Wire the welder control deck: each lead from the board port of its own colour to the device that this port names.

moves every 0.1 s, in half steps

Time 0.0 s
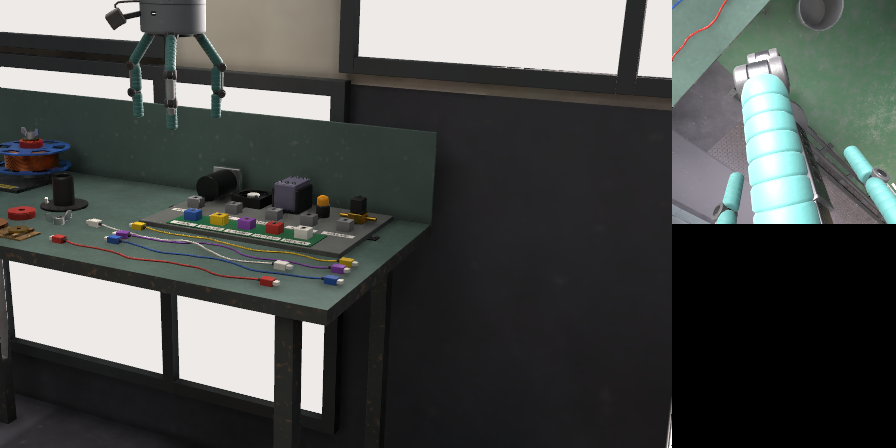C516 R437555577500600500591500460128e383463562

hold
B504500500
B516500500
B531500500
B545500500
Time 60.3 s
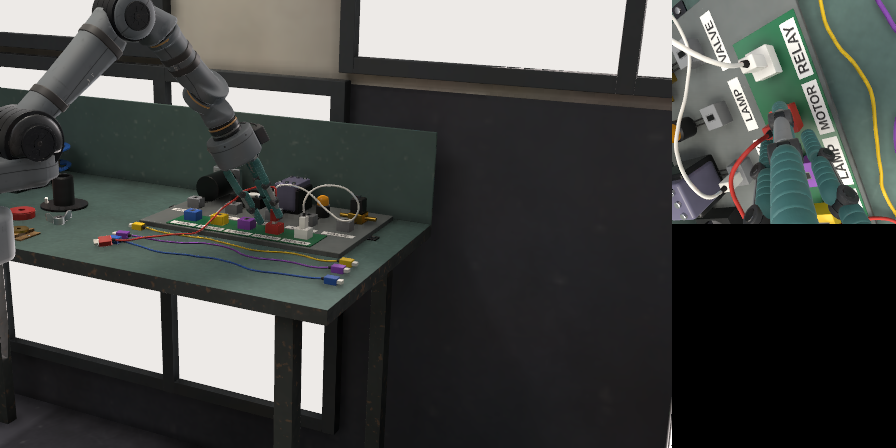C516 R466621679541589519498522402035e404517635

R502500496498462504500
R502500496499462502500
R502500496501462503494
R503500495500462504500
R504500497498462504500
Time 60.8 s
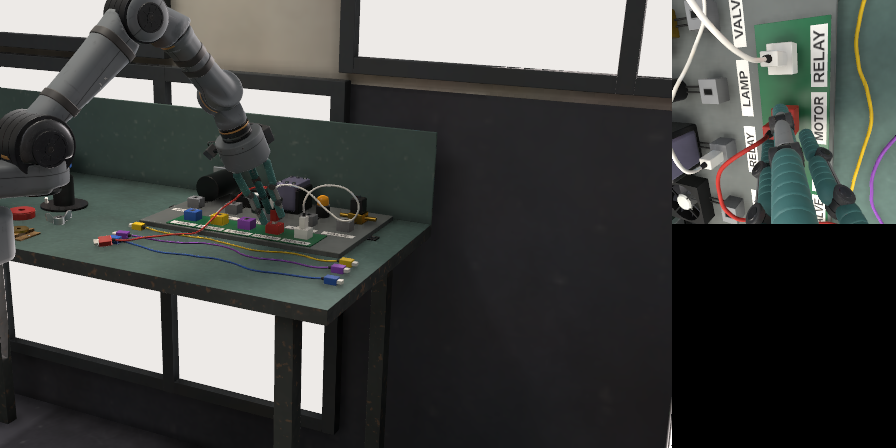C516 R467621678530590531532521407029e412517624

R503500499498462504500
R500502500498460504500
R503500499499460502500
R504500497499464502500
R503500499501478503500
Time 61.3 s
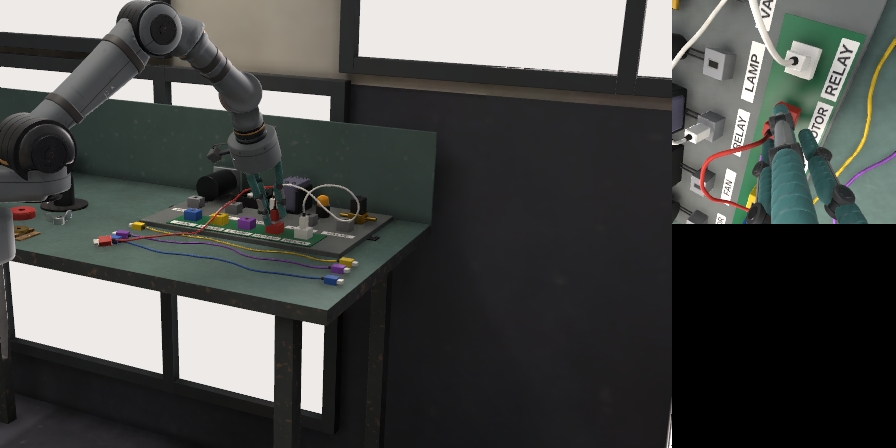C516 R468621678517591537560520422029e419521617

hold
R499500502500498500500
R500500500500500500471
R500500500500500500500
hold
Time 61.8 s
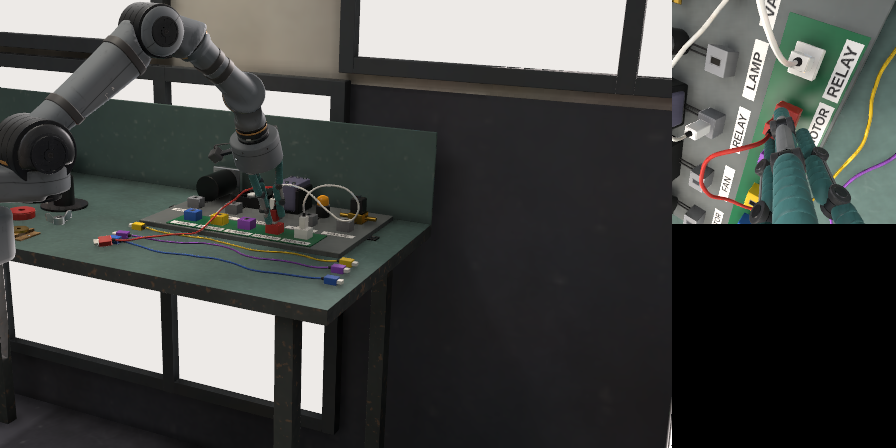C516 R468621678516591537561521424019e420522616

hold
hold
hold
hold
R498494499
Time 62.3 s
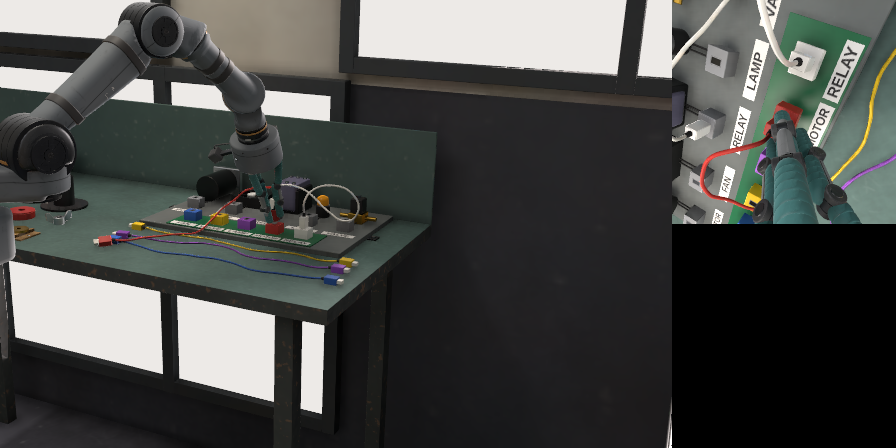C516 R468621678516591538561521424017e420522616

R499486497
R499476497
R499468497
R500470500
R501474503
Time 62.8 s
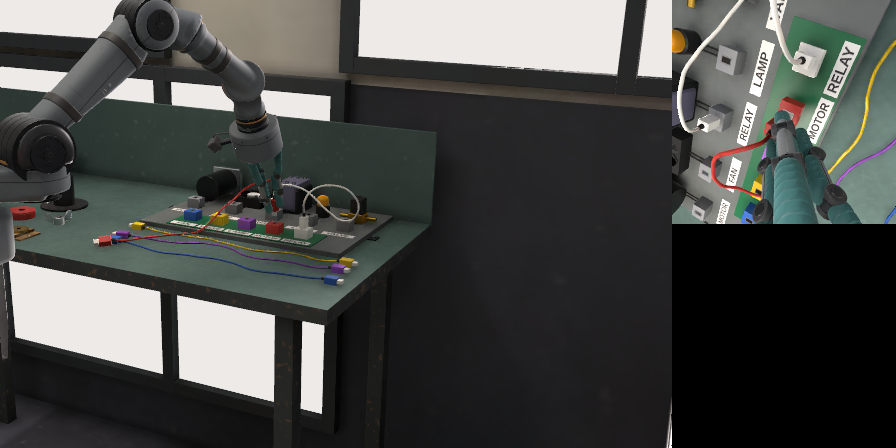C516 R468614678516591538561521424017e419519615

R501482503
hold
hold
hold
hold
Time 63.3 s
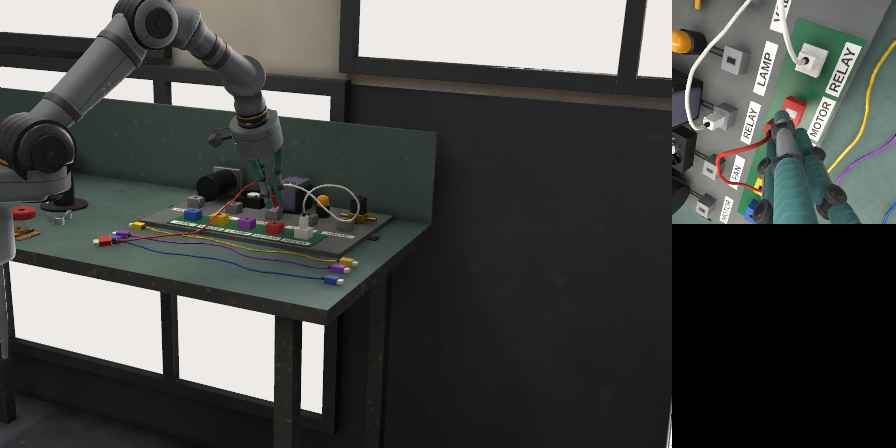C516 R468613678516591537561521424017e418518614

hold
hold
hold
hold
hold
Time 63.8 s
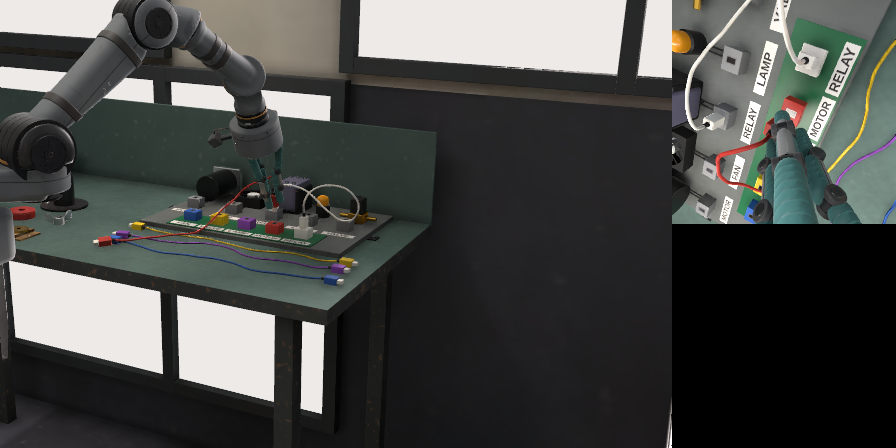C516 R468613678516591537561521424017e418518614

hold
hold
R500480500
R500456500
R497430501
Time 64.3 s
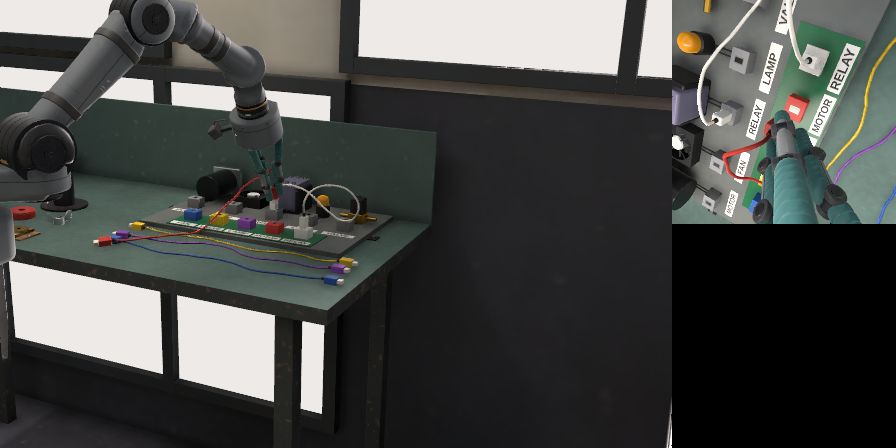C516 R468607678516591538561521424017e417517614

R489416508
R470418527
R451434547500502500500
R433462565
R423486571
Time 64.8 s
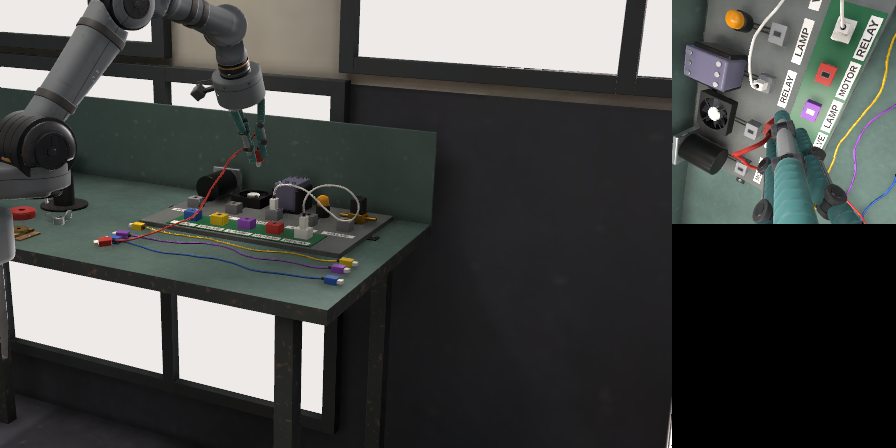C516 R459590687516591538561521423017e408511616

R421498574502500501500
R421500574
R422500573503500499500
R421500574503502499500
R421500574e462510543
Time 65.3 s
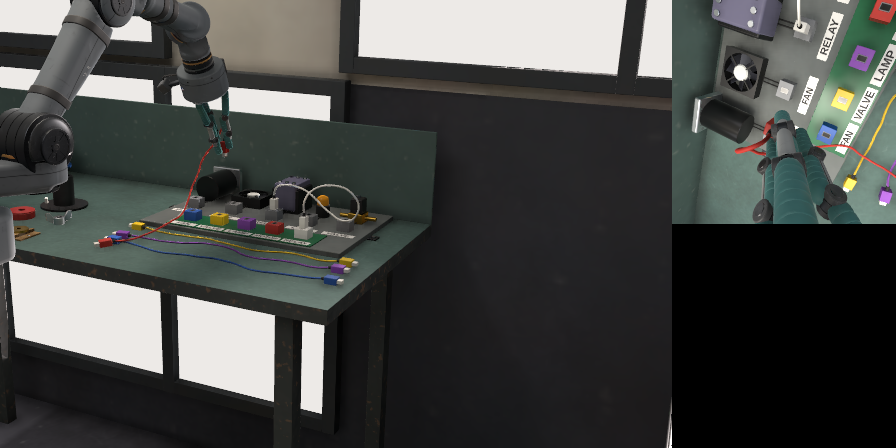C516 R435590709517591539560522423017e396510629

R422502573
R424514569504500500500
R429532565
R447560551
R467582533
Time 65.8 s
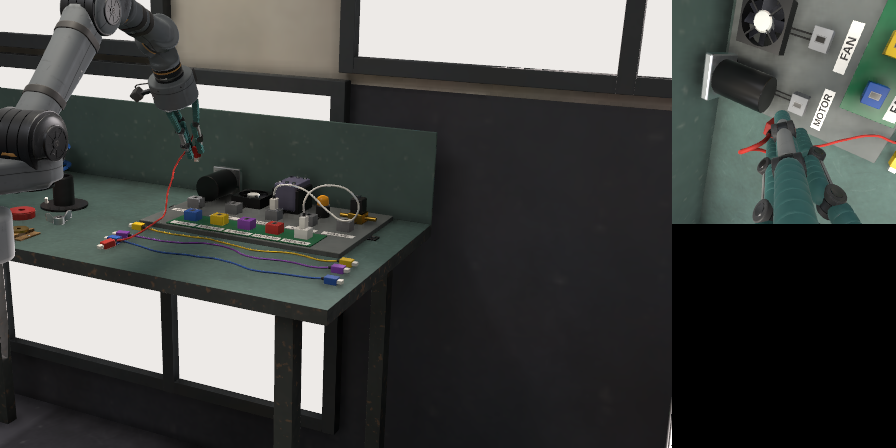C516 R418600726517590540560522423017e387515642

R486584515
R495570504502502501500
R498552499
R497540501500500500500
R500528500
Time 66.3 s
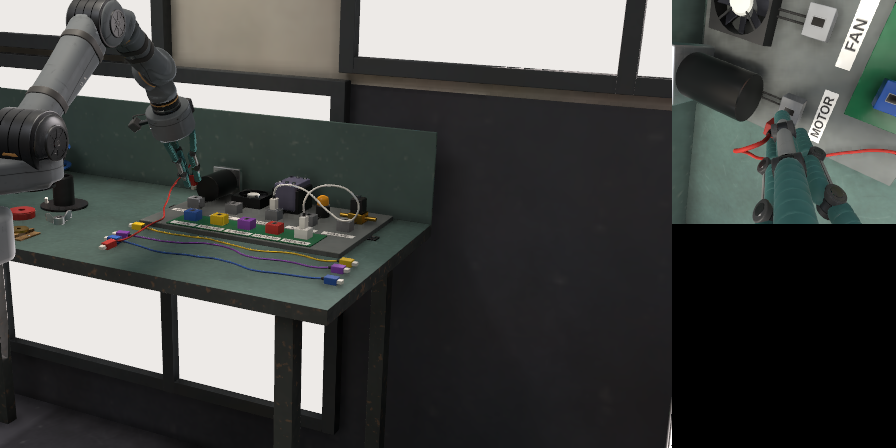C516 R416615727517590540559523423017e387521647

R500518500
R500510500
hold
hold
hold
R503504499
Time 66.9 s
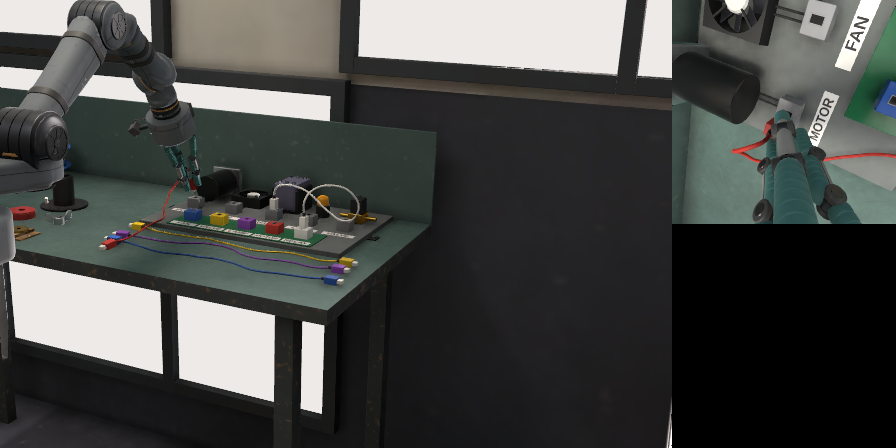C516 R416617727517590540559523423017e388523648

R504510497
R505512498
R505510503
R505508503
R505508503
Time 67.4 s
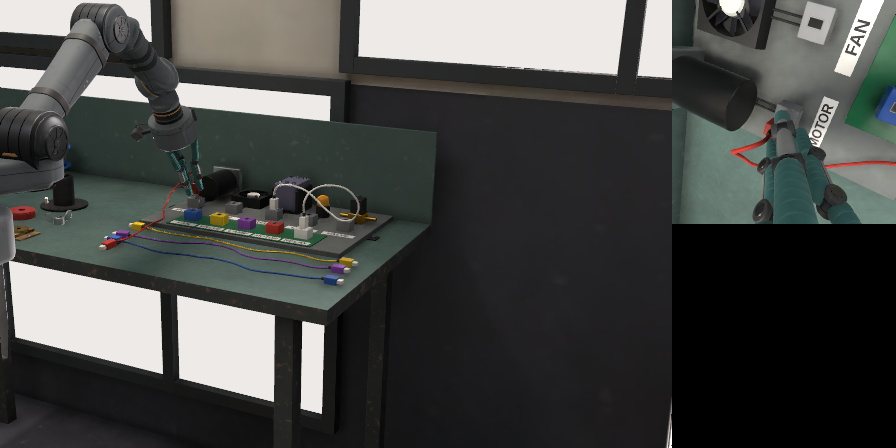C516 R417620727517590540559523423017e389524649

R504506502500494500500
R500506500500490500500
R498506499
R497508496500502500500
R497508496498510499500
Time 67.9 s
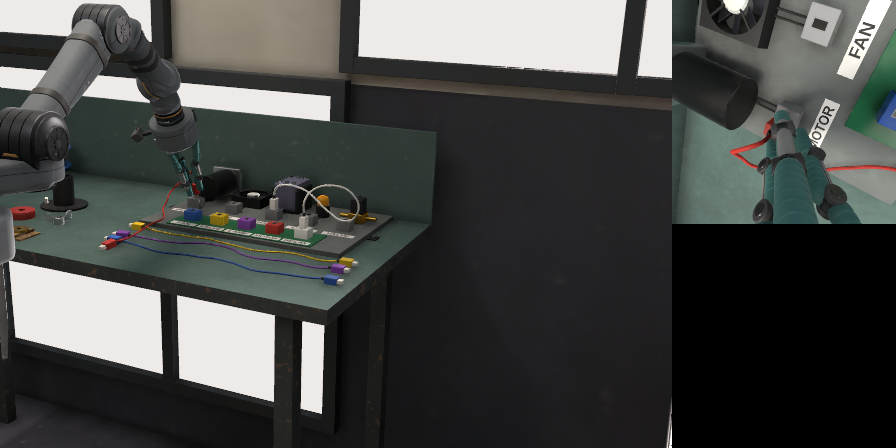C516 R417620727516590542562524425017e390524648

R499508497497516501500
R500510500497514501500
R502510501497504501500
R502514501499496502500
R503516499499492502500
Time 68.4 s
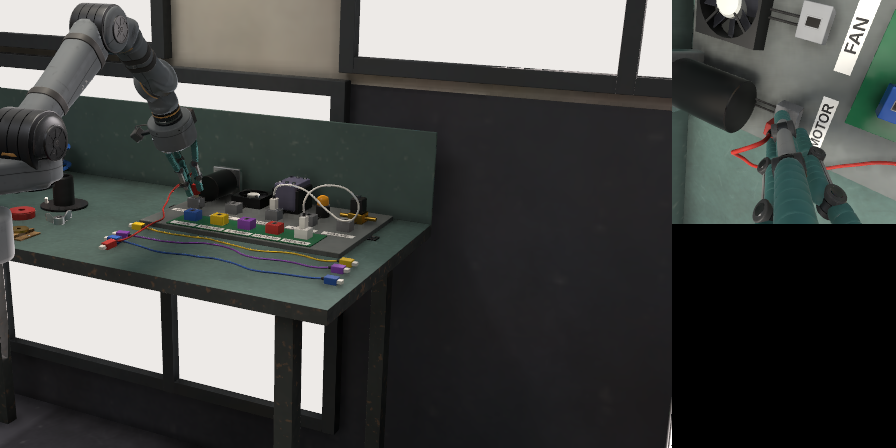C516 R417620727517589541558524422017e389524650

hold
hold
hold
R500518500
R501526498
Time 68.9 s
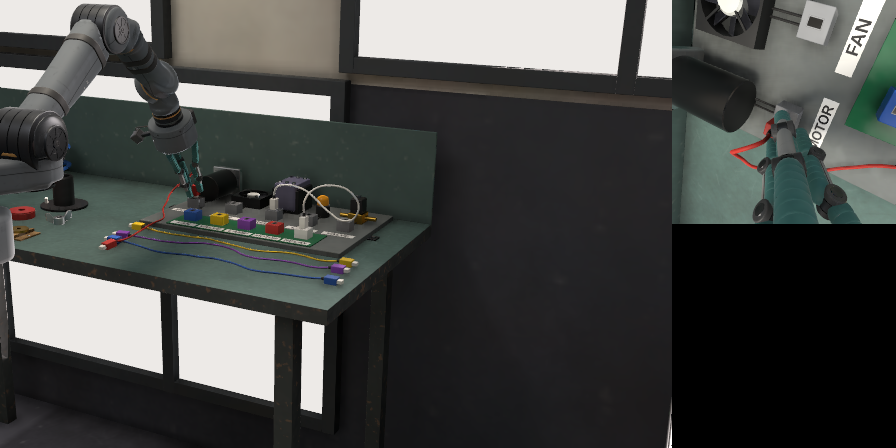C516 R417621727517589541559524423017e389525649

R503530499497496501500
R503532499496494500500
R502532501495502502500
R502532501495512502500
R501528498495504502500
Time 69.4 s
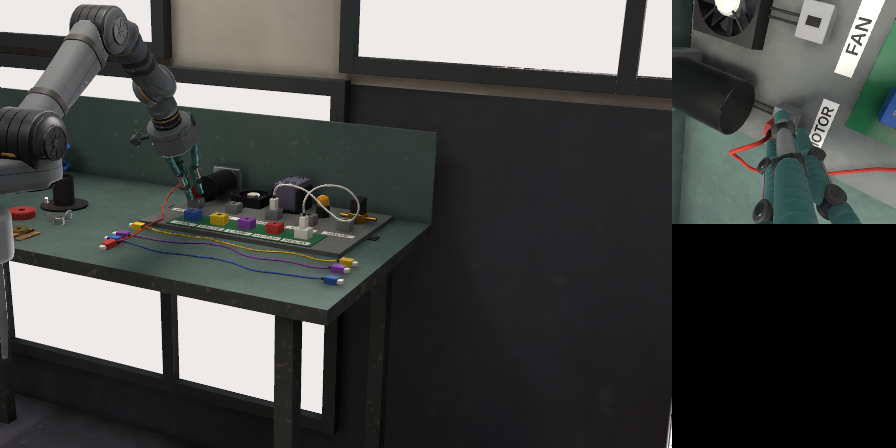C516 R417622727519589542558524422017e389525650

R503528499495492502500
R503528499496496503500
R503528499495506502500
R501518498
R501506498494502504500
